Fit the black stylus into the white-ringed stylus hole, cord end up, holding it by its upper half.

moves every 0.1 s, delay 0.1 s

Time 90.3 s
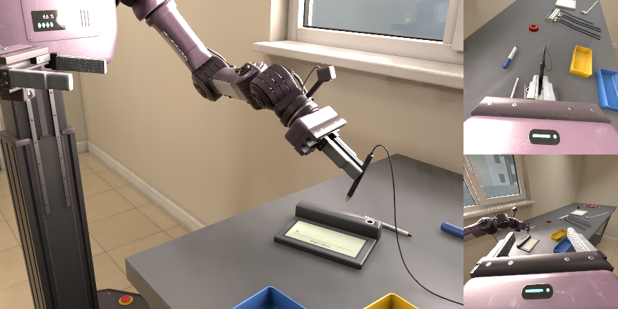C521 R448530406599507490490498401110e353575460 L554576423565550443434500425008e488558540

L514505508489504487500e498501518
L509507508489503488500
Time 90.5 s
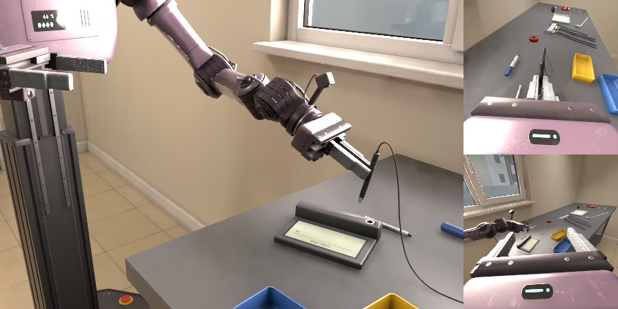C521 R448530406599507490490498401110e353575460 L558577425568538437432500427008e487558544

L506509506492502491500
L504510504495502494500
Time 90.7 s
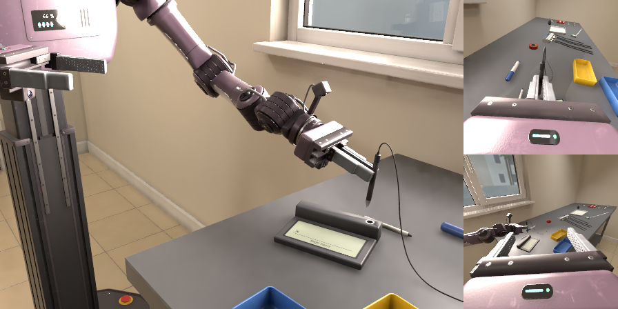C521 R448530406599507490490498401110e353574461 L559579427569529434431500428008e487559546

L502508502497501497500
L500506502
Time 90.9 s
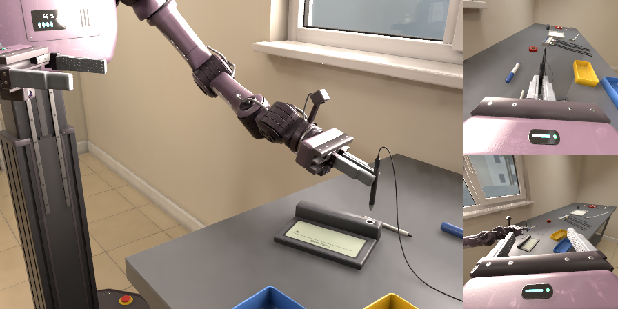C521 R448530406599507490490498401110e353574461 L560582427569525432430500429008e486559547

L499503501
hold
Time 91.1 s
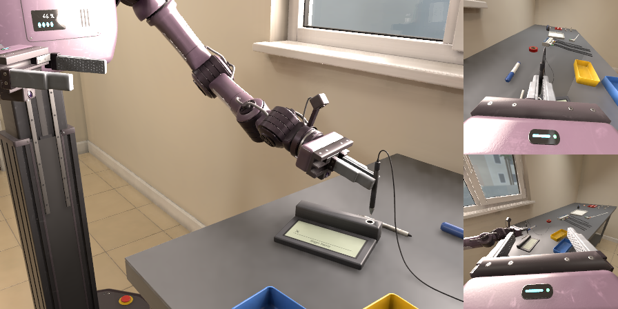C521 R448530406599507490490498401110e353574461 L560583427569525432430500428008e486559547

hold
hold
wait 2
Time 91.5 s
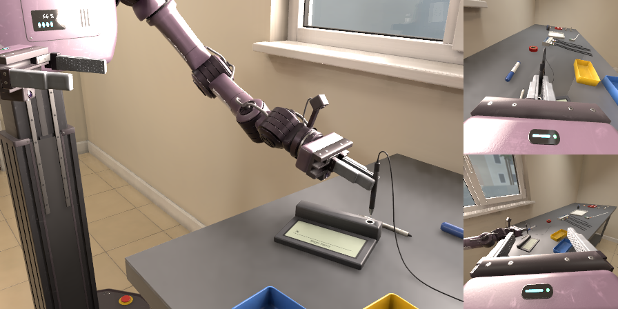C521 R448530406599507490490498401110e353574461 L560583427569525432430500428008e486559547

L499498499
hold
hold
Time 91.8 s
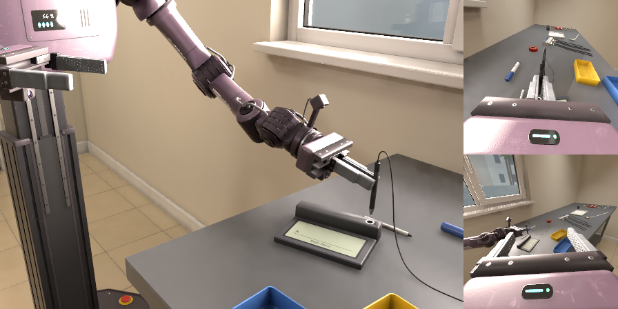C521 R448530406599507490490498401110e353574461 L560582427569525432430500428008e486559546

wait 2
L498500501
L498502501
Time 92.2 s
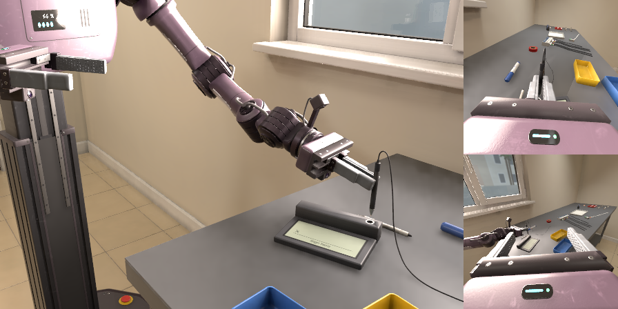C521 R448530406599507490490498401110e353574461 L560582427569525432430500428008e486559546

L499504501
L499504501
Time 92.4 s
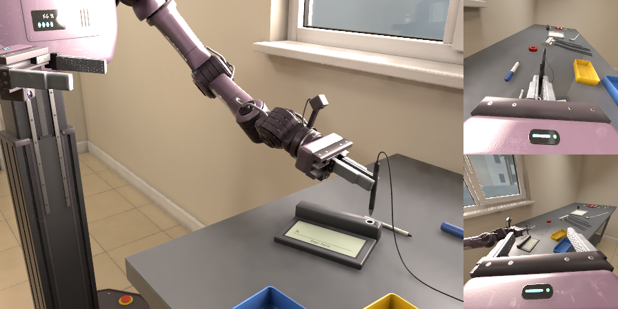C521 R448530406599507490490498401110e353574461 L560583427569525432430500428008e486560546

L499504501
L499504501
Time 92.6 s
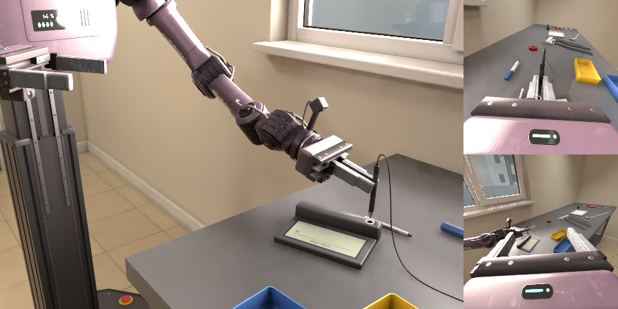C521 R448530406599507490490498401110e353574461 L560584427569525432430500428008e486560546

L499505501
L499505501
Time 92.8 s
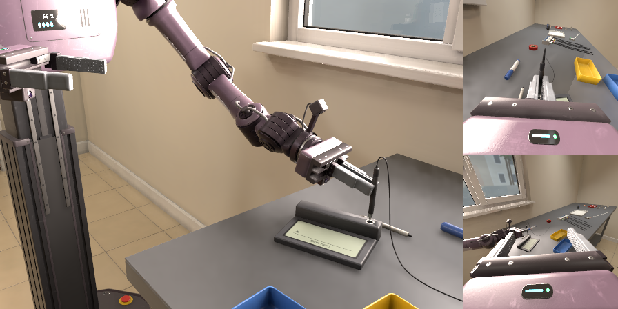C521 R448530406599507490490498401110e353574461 L560586427569525432430500428008e485560546

L499504500
L499504500
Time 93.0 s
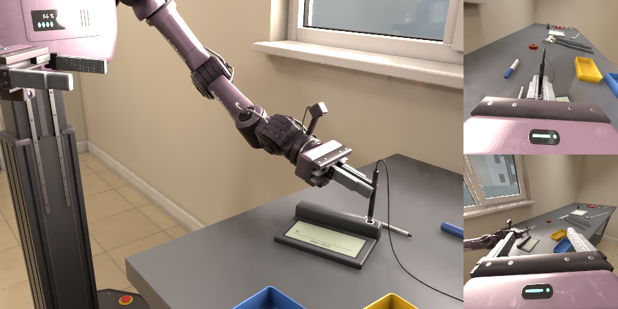C521 R448530406599507490490498401110e353574461 L560587427569525433430500428008e485560545

L499504501
L499505501
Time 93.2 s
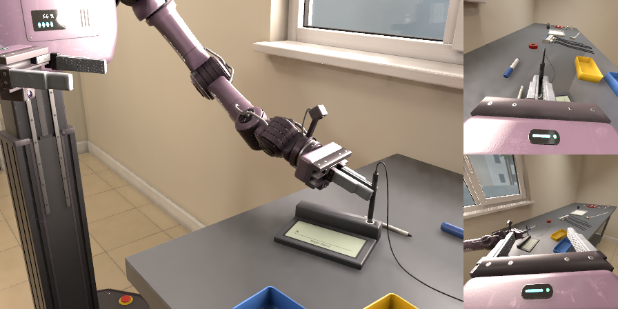C521 R448530406599507490490498401110e353574461 L560588427569525432430500428008e485560545

L499505501
L499504501
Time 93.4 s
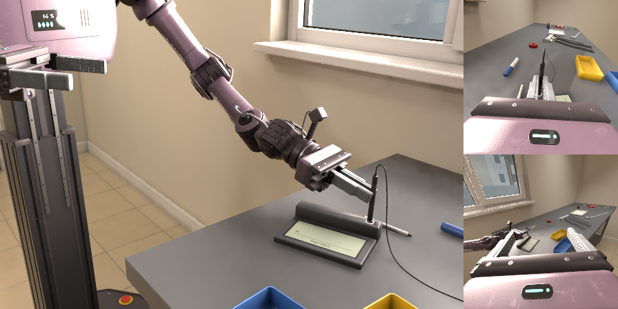C521 R448530406599507490490498401110e353574461 L560589427569525432430500428008e485560545

L499504501
L499505500
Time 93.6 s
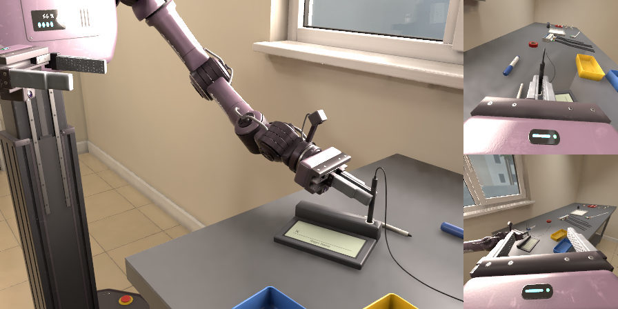C521 R448530406599507490490498401110e353574461 L560591427569525432430500428008e484561545

L499505500
L499504501
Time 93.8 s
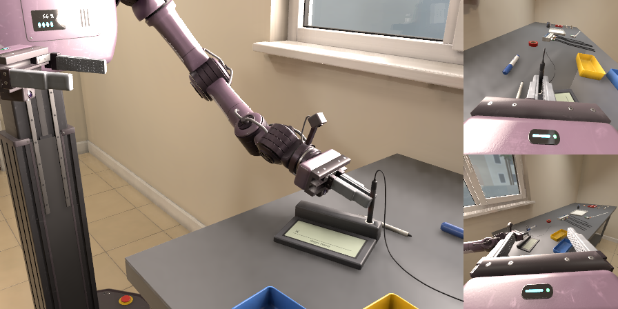C521 R448530406599507490490498401110e353574461 L560592427569525432430500428008e484561544

L499503501
hold
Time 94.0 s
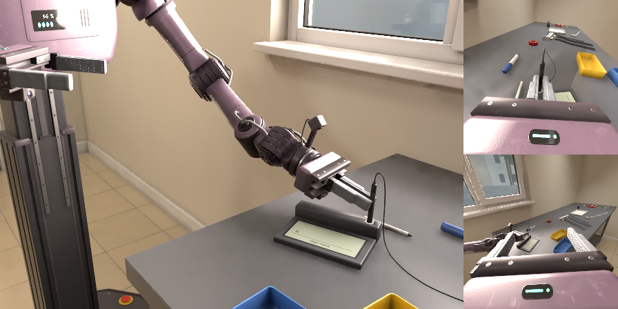C521 R448530406599507490490498401110e353574461 L560593427569525432430500428008e484561544

L499501500
hold
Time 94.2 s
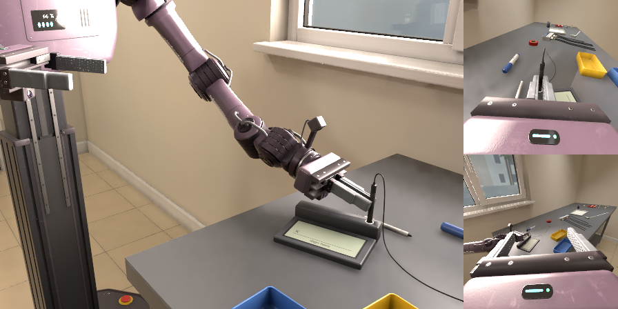C521 R448530406599507490490498401110e353574461 L560593427569525432430500428008e484561544

hold
L499501500500500500524
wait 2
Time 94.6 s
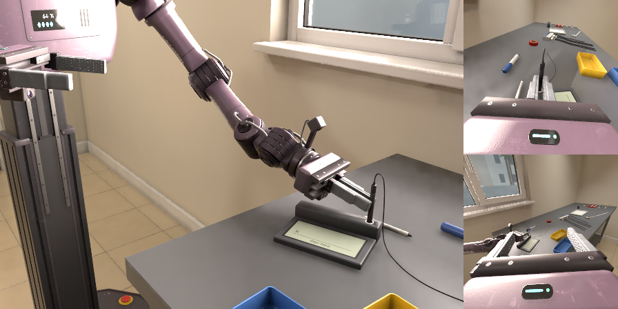C521 R448530406599507490490498401110e354574461 L560593427570525433430500428008e484561544

hold
hold
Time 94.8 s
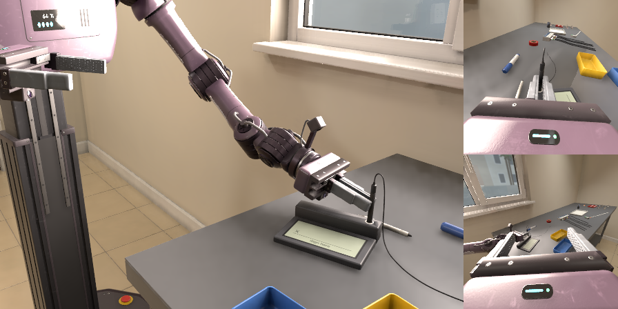C521 R448530406599507490490498401110e353574461 L560594427569525433430500428021e484561544

hold
hold
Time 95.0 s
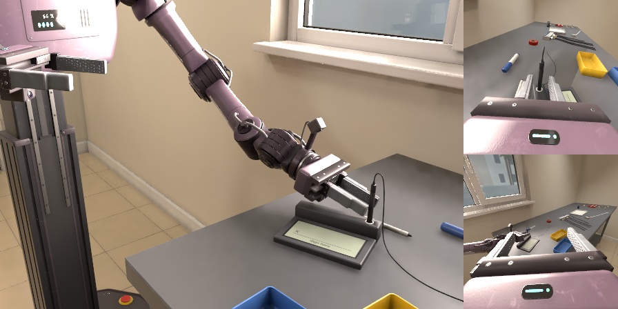C521 R449530406599507490490498401110e353574461 L560594427569525433430500428032e484561544

hold
L499499502
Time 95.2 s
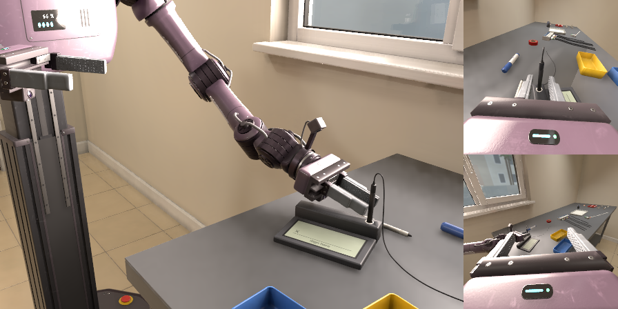C521 R448530406599507490490498401110e353574461 L560593427569525432430500428032e484561544

L495497505
L490495509
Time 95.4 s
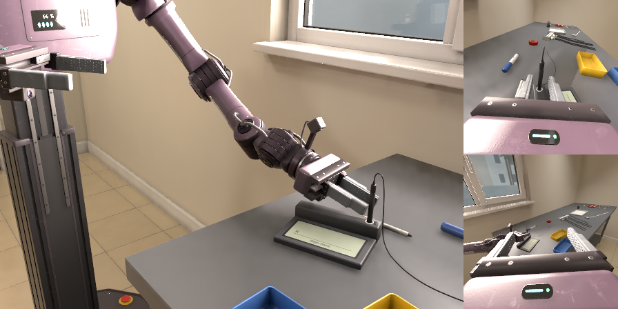C521 R448530406599507490490498401110e353574461 L559593428569525433430500428032e484561545

L484491515
L481488520
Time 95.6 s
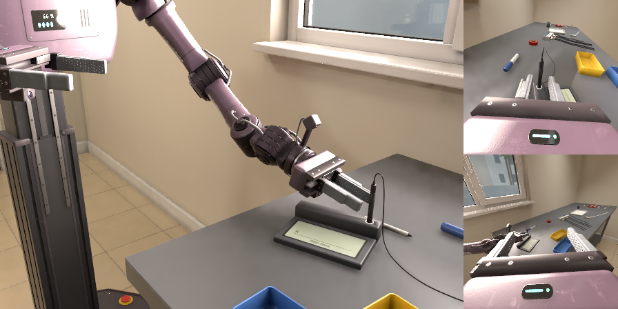C521 R449530406599507490490498401110e353574461 L556592431569525433430500428032e483561549

L479484521500500500500
L479483520
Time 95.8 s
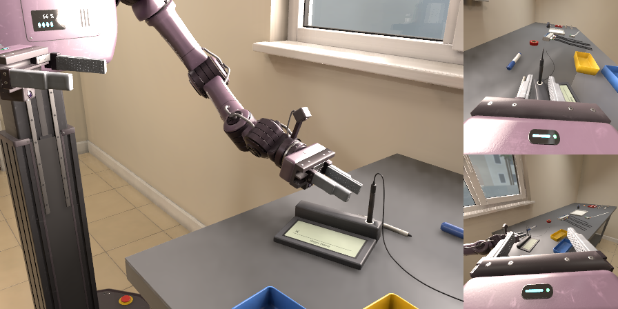C521 R448530406599507490490498401110e353574461 L551588435569525433430500428032e483561556

L482483517e496498520
L486485512
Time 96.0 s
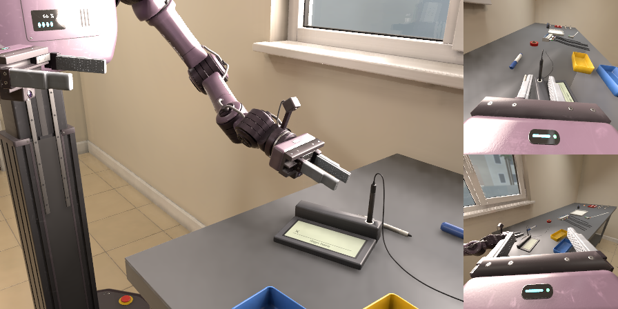C521 R448530406599507490490498401110e353575461 L547585439569525433430500428032e482560561

L491490507
L496494504
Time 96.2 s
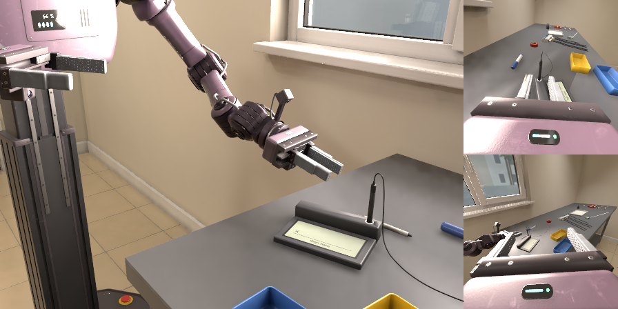C521 R448530406599507490490498401110e354575460 L545582441569525432430500428032e482559563

L499497502
hold
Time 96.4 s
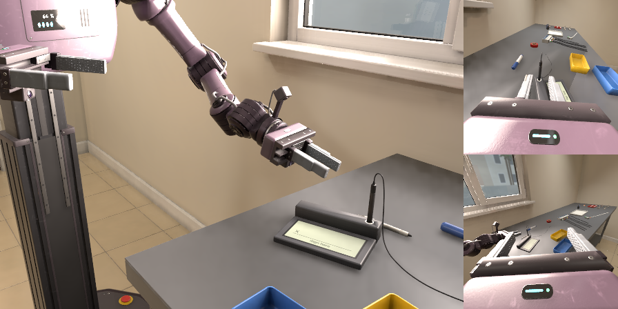C521 R448530406599507490490498401110e354575460 L545582441569525433430500428032e482559564

hold
hold
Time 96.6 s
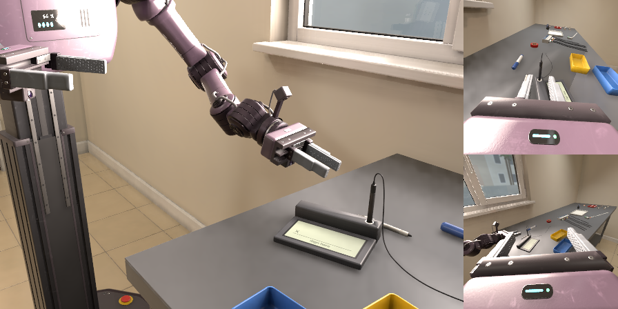C521 R449530406599507490490498401110e354575460 L545582441569525433430500428032e482559564

hold
hold
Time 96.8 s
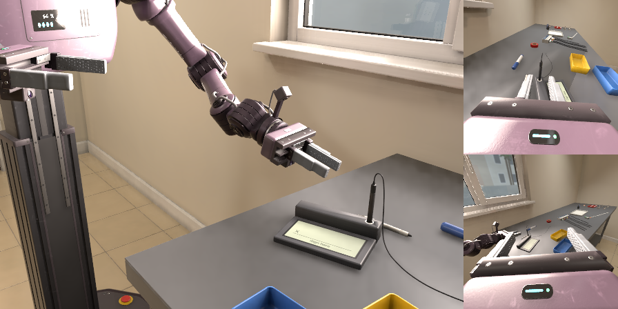C521 R448530406599507490490498401110e353575460 L545582441569525433430500428032e482559564

hold
hold
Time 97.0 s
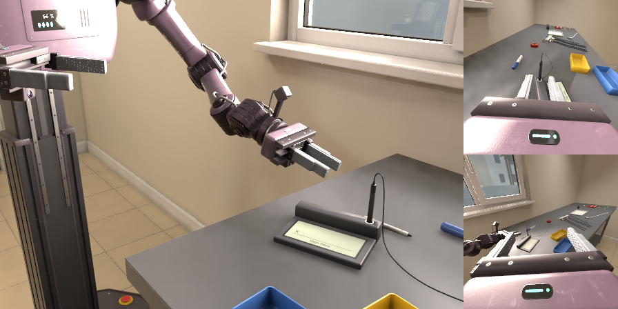C521 R448530406599507490490498401110e353575460 L545582441569525433430500428032e482559564

hold
hold
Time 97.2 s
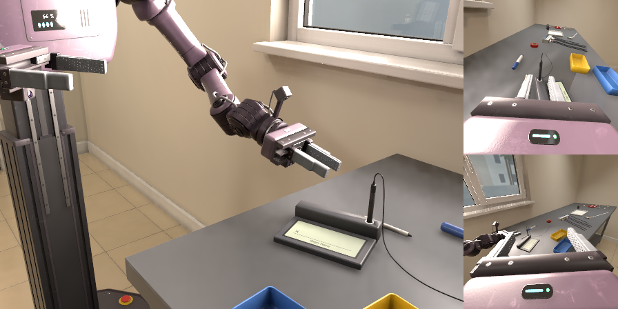C521 R448530406599507490490498401110e353575460 L545582441569525433430500428032e482559564

done
